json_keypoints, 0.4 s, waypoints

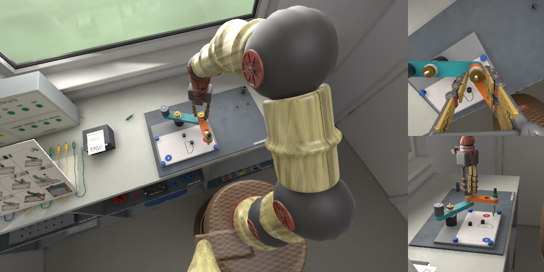R 510 150 147, -1 0 -100, -26 -96 0, 36. Camera 39 187 875, 44 -5 -90, -10 -99 0
{"arm": {"points": [511.0, 149.8, 267.0, 517.5, 177.3, 147.1, 502.7, 123.2, 146.9]}}

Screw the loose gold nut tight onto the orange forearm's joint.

{"arm": {"points": [511.1, 150.5, 267.3, 508.9, 169.9, 147.3, 511.5, 130.9, 147.3]}}
